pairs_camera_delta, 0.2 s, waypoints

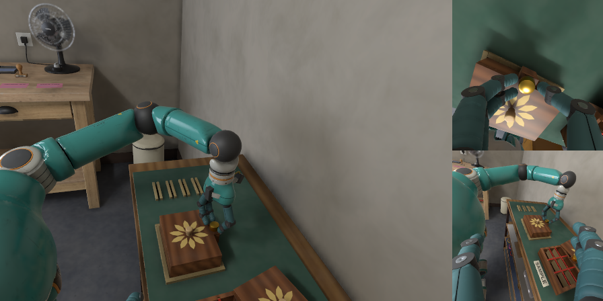R -177 201 336, 2 -22 98, 98 -17 -6, 126, tips 0 -75 146, 12 74 147, -12 74 147. L -29 192 753, -12 86 50, 68 43 -59, 28, tips 0 23 145, 12 -22 147, -12 -22 146. Base. Camera 1481, 11 -86 -50

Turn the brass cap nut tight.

R: position x=+0 y=+0 z=+0 | L: position x=+0 y=+0 z=+0 rotation rx=+3.3 ry=-23.5 rz=-13.4 grip=-1 thumb thumb_x=+0 thumb_y=+0 thumb_z=+0 index index_x=+0 index_y=+0 index_z=+0 middle middle_x=+0 middle_y=+0 middle_z=+0
